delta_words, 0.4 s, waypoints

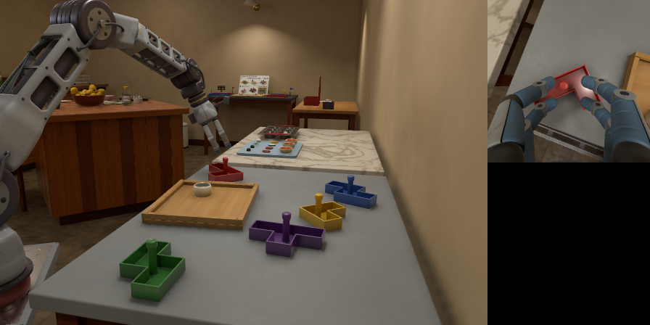R -71 250 1275, 44 90 7, 14 1 -99, 36, tips 18 -26 147, 18 26 147, -18 26 147, -18 -26 147. Camera 360, 0 23 97, 100 0 0

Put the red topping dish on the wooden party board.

R left 8 down 13 away 9 close 7t500503499i500495499m500495499r500505499
